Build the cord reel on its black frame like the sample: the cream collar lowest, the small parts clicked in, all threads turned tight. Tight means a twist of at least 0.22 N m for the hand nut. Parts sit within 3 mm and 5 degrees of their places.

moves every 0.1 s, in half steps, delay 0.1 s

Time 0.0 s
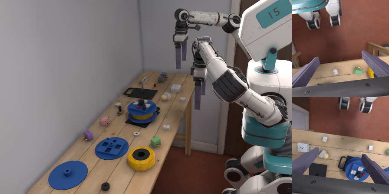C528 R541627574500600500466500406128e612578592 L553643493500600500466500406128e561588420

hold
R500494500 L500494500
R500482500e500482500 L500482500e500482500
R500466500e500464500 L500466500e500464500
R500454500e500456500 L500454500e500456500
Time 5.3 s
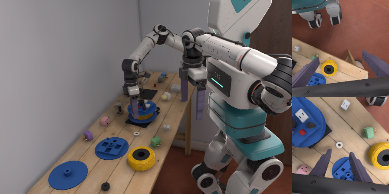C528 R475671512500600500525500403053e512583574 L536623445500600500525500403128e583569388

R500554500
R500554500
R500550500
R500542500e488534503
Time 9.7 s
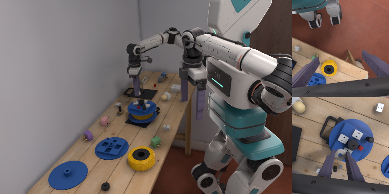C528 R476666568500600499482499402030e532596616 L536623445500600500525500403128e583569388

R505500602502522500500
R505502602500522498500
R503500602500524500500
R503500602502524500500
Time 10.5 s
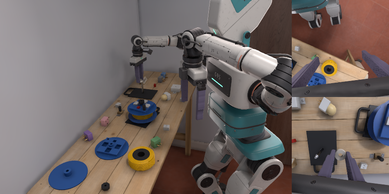C528 R478667614500600499449499414030e550610631 L536623445500600500525500403128e583569388

R502508582502518500500
R503510564502514500500
R502512544502510500500
R500516532502508500500
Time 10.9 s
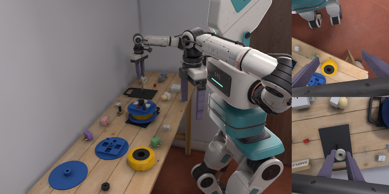C528 R479669630500600499439499421030e553613632 L536623445500600500525500403128e583569388

R499514520
hold
hold
hold
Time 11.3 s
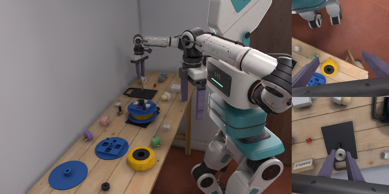C528 R479671634500600500437500422030e553613632 L536623445500600500525500403128e583569388

R504504498
R508510496
R506518496
R502524498
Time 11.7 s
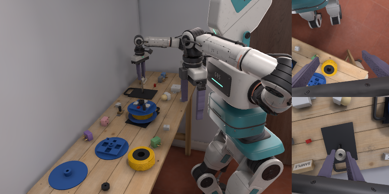C528 R480672633500600500437500422030e554614633 L536623445500600500525500403128e583569388

R500528500
R500530500
R502534500
R502544500
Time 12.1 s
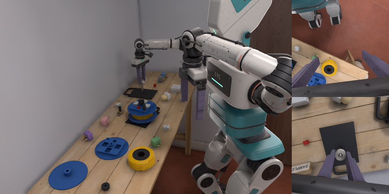C528 R480679633500600500437500422030e555615633 L536623445500600500525500403128e583569388

R502556498
R500562498
R500562500
R500556500
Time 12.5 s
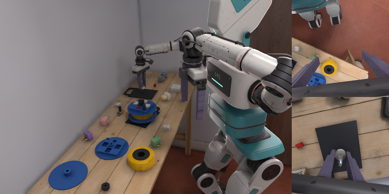C528 R480691633500600500437500422030e555616633 L536623445500600500525500403128e583569388

R500542500
R500528500
R500514500
hold
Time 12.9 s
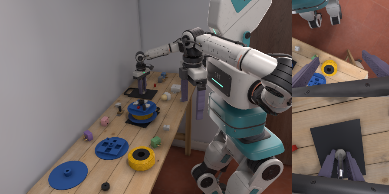C528 R480699633500600500437500422030e553616632 L536623445500600500525500403128e583569388

hold
R500502500500500500514
hold
hold
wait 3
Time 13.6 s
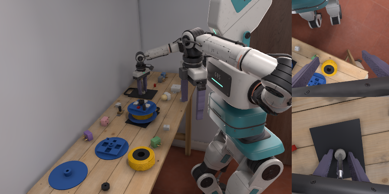C528 R480700633500600500437500422044e553616632 L536623445500600500525500403128e583569388

R502486500
R502462500
R498434500
R498410500
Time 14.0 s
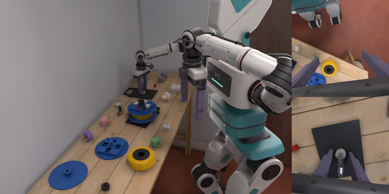C528 R480697633500600500437500422044e554616633 L536623445500600500525500403128e583569388

R502400498
R504398496
R511410489
R523434477
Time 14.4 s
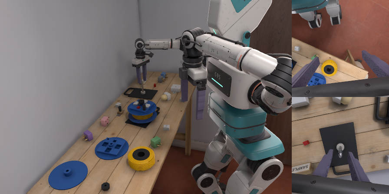C528 R480674633499600500437500422044e556615633 L536623445500600500525500403128e583569388

R538460462
R551482449
R553496447
R544502454
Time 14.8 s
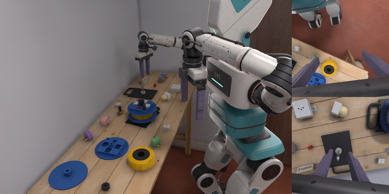C528 R487664626499600500437500422044e560617635 L536623445500600500525500403128e583569388

R530504469
hold
hold
R500500500
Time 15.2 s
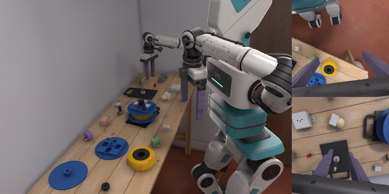C528 R495664618499600501437500422044e565620636 L536623445500600500525500403128e583569388

hold
B501500503
B503500510
B506500522
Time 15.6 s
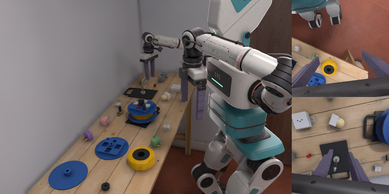C528 R495664618500600500437500422044e564620635 L536623445500600500525500403128e583569388

R498500498 B510500534
B513501544
R498500498 L500500498 B516501553
R498500498 B518501561
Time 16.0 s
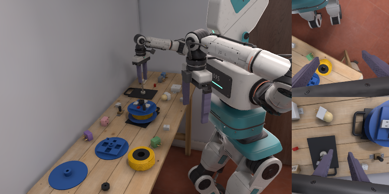C528 R480664605500600500445500416044e548620629 L538623437500600500535500406128e591569385

B519501567
R500500498 B521501571
B522501574
L500502498 B522502576
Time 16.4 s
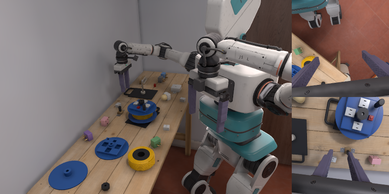C528 R457665578500600500461500408044e515619611 L544623423500600500550500414128e608569381

B522502575
B521502572
B519501567
B518501561
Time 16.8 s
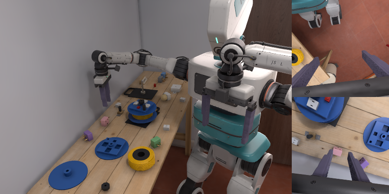C528 R435664537500600500483500401044e484619583 L556623407500600500569500428128e627569380

B516501554
B513501545
R500500502 B510500535
L500498502 B507500524
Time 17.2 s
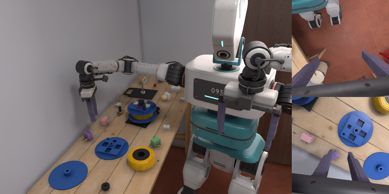C528 R424664500500600500503500400044e465619559 L568623395500600500582500443128e641569383

L498498502 B503500513
R500500504 L498500502
hold
hold
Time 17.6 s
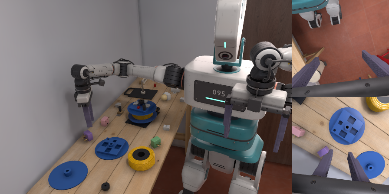C528 R423664491500600500508500400044e461620552 L572623393500600500585500447128e645569385

hold
hold
hold
R489500475
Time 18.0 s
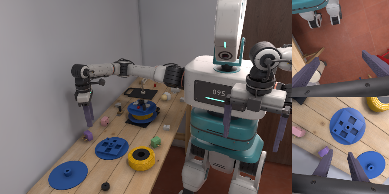C528 R423664492500600500508500400044e461620552 L571623394500600500585500447128e645569385

R479500449500500500503
R472500426
R466500414500500500505
R463500406
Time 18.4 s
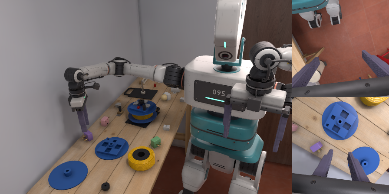C528 R417664479500600500508500400044e456614544 L571623394500600500585500447128e645569385

R461502404500500502507
R461508406e479468409
R463516410498500502509e483474405
R466528418e490486413
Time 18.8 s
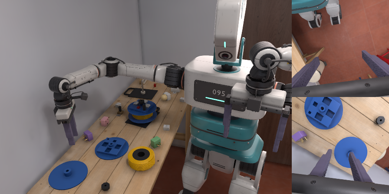C528 R409666458500600501508501400053e450606523 L571623394500600499585500447128e645569385

R471540432
R478546451
R486548469
R491550482
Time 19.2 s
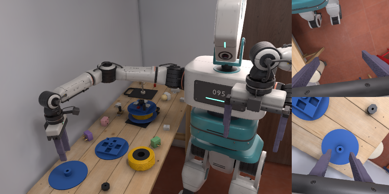C528 R404675445500600500507500400053e448605506 L571623394500600500585500447128e645569385

R495550488
R496546494
R498540498
R500524500
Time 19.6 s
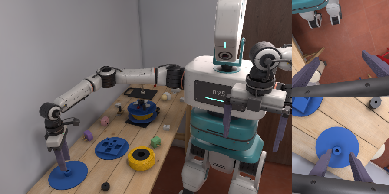C528 R402685443500600500507500400053e448610502 L571623394500600500585500447128e645569385

R500508500
hold
hold
R493508512
R487520521
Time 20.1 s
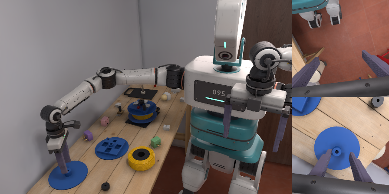C528 R402687442499600500507500400053e448611502 L571623394500600500585500447128e645569385

R489534515
R496544504
R500546500
R502540500
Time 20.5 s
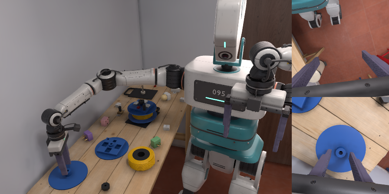C528 R400694445499600500507500400053e448614503 L571623394500600500585500447128e645569385

R500522500
R500506500
hold
hold
R500500500500500500460
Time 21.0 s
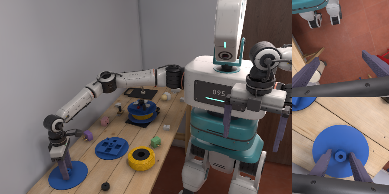C528 R401700446499600500507500400053e448616502 L571623394500600500585500447128e645569385

R500500500500500498460
R500500500500500498460
hold
R500500500500500502460
R500500500500500502469
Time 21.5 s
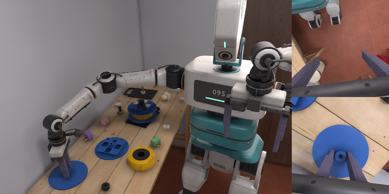C528 R401700445500600500507500400031e448616502 L571623394500600500585500447128e645569385

R500496500500500500500
R500474500
R500446498
R500422500
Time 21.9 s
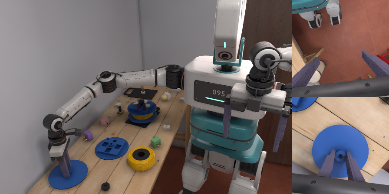C528 R401698445500600500508500400031e448615503 L571623394500600500585500447128e645569385

R502406500
R504400502e502460504
R506402502e504458502
R510420503
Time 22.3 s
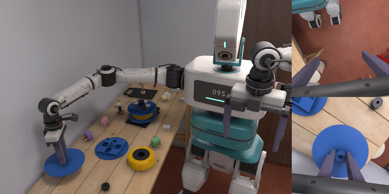C528 R401678446500600500507500400031e448608505 L571623394500600500585500447128e645569385

R512442503
R516468503
R522490505
R516500505
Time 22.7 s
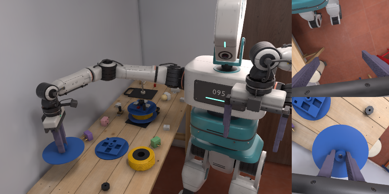C528 R404665446500600500507500400031e449603507 L571623394500600500585500447128e645569385

hold
hold
B499500499
B493500496
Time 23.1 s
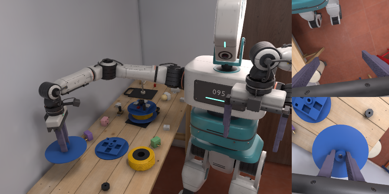C528 R406665447500600500507500400031e448603508 L571623394500600500585500447128e645569385

B480500489
B466501482
B455501475
R502496504 B447501471
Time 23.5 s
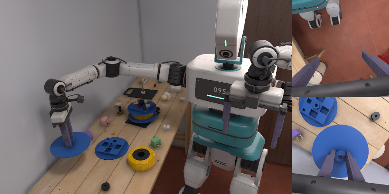C528 R409665459500600500504500400031e454603519 L573624400500600500583500444128e646569389

B442501468
L500500502 B441502467
B443502468
B449502472
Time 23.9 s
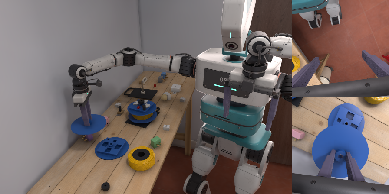C528 R421665497500600500495500400031e472603553 L579623423500600500577500436128e651569404

B458501477
B469501483
R498500496 B482500490
B495500493
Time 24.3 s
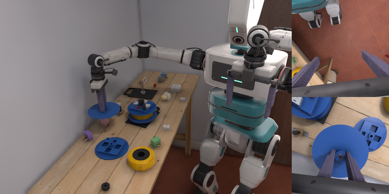C528 R433665523500600499488499401031e488603577 L585623439500600499572500431128e655569416

R498502496 L498502496 B501500486
B502500475
R500500504 B500500472
B499500482
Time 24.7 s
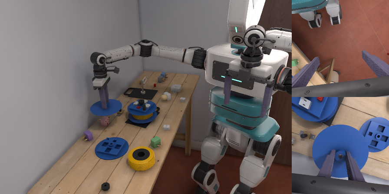C528 R435665533500600500483500402031e491603583 L582624441500600500569500427128e651569415

R502498498
hold
hold
hold
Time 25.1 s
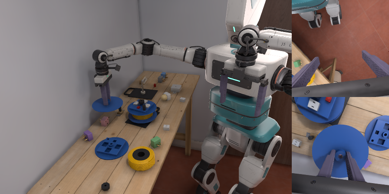C528 R435665540500600500480500402031e493603587 L579623443500600500566500425128e647569414

R511500525500502500500
R521500551500504500500
R530498574500508500500
R538498588500508500500
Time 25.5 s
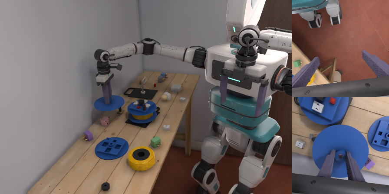C528 R438665545499600500478500402031e495604593 L580623443500600500567500425128e648569414

R539500594500508498500
R539500594500510498500
R539500594500510498500
R541500594500508498500
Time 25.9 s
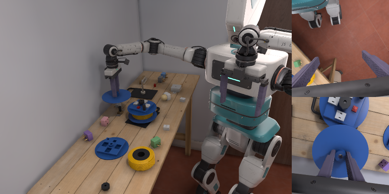C528 R445665563499600500472500404031e505610611 L580623443500600500566500425128e648569414

R541500594500508498500
R539500594502510500500
R539498594502510500500e554540543
R539500594500508498500
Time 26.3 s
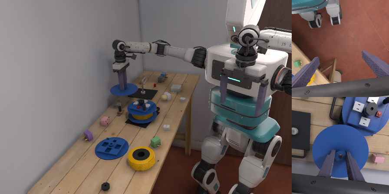C528 R455665586499600499465499406031e517618625 L580623443500600500567500425128e648569414

R539504594500508498500e554524535
R539504594502510498500e558506535
R537504590502510500500e558492533
R536504584502508500500e562484531
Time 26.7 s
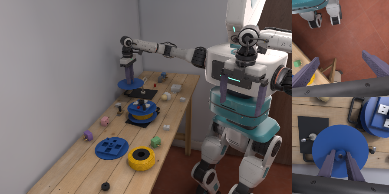C528 R464665608500600499458499409031e530624633 L580623443500600500567500425128e648569414

R529506568502506500500e547478522
R520508549500504500500e539484516
R514514535500504500500e529484512
R511518525e524482509
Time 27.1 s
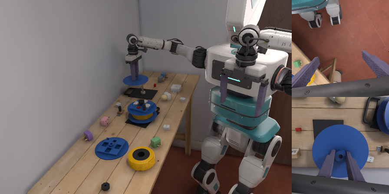C528 R470667623500600500454500411031e541621638 L580623443500600500567500425128e648569414

R505510512e514486505
Re500496500
hold
hold
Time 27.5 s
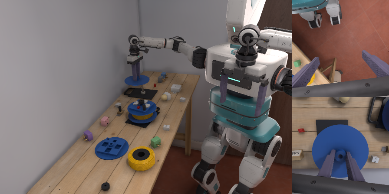C528 R472669626499600500453500412031e544618640 L580623443500600500566500425128e648569414

R519502515e522488507
R536502532e543482512
R540504534
R531510526
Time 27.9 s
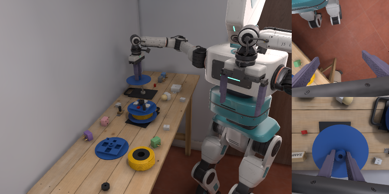C528 R476670630500600500453500412031e549616641 L579623443500600500566500425128e648568414

R515520513
R506526504
R500530500
R500532500
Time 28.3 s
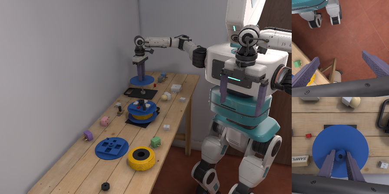C528 R480674633500600500453500412031e554616642 L580623443500600500567500425128e648568414

R500542500
R500554500e504514500
R500562500e502514500
R500562500e500510500
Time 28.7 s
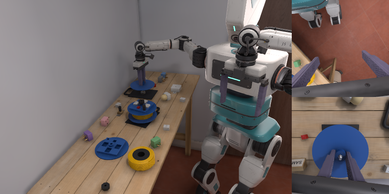C528 R480682633500600500453500412031e555618642 L580623443500600500567500425128e648568414

R500550500e498510498
R500534500 Le500494498
R500516500e498502500
R500504500
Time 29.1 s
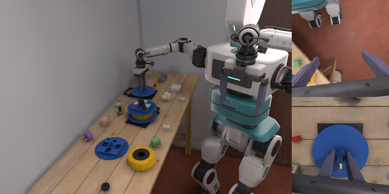C528 R480694633500600500453500412031e554620642 L579623443500600500566500425128e648568414

hold
hold
R500504500500500500514
hold
hold
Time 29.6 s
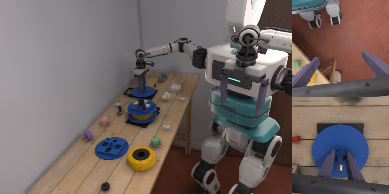C528 R480695633499600500453500412031e554620642 L580623443500600500566500425128e648569414

hold
hold
hold
R500494500
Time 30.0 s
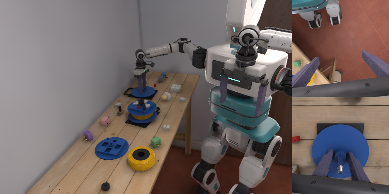C528 R480696633500600500453500412045e554620642 L580623443500600500566500425128e648569414

R500472500
R500444500
R500416500e498490500
R502402498
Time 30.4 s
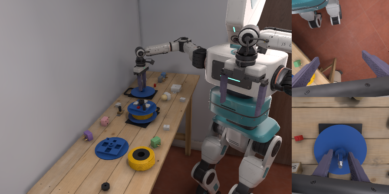C528 R480689633499600500453500412045e555618642 L580623443500600500566500425128e648569414

R500412496
R501428486500500498505
R500446458e486460495
R500464426500500500511e484460495
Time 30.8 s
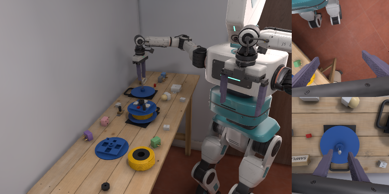C528 R480670632499600500453500412045e554615642 L580623443500600500567500425128e648568414

R501480404e478484495
R501492396498500500506e466496492
R501500394e458504490
R502500392500500500506e449506485
